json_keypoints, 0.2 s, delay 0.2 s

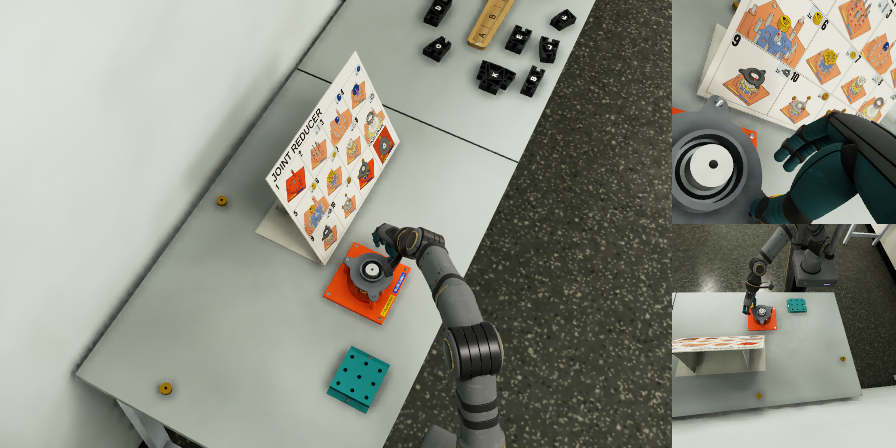R 430 -399 81, 0 0 -100, 82 -57 0, 39, tips 13 12 105, 17 63 105, 3 63 105. Base. Camera 212 411 1598, 20 -47 -86, -89 -46 4
{"arm": {"points": [429.8, -399.4, 200.7, 406.2, -382.5, 80.6, 454.3, -415.8, 80.7], "thumb": [12.9, 11.5, 104.8], "index": [17.5, 62.7, 104.8], "middle": [3.2, 62.5, 105.1]}, "base": [0.0, 0.0, 0.000]}

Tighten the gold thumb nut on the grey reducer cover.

{"arm": {"points": [428.7, -426.3, 200.2, 408.5, -412.0, 80.1, 450.0, -440.8, 80.3], "thumb": [12.4, 19.8, 103.6], "index": [17.4, 62.8, 104.8], "middle": [3.3, 61.9, 105.0]}}
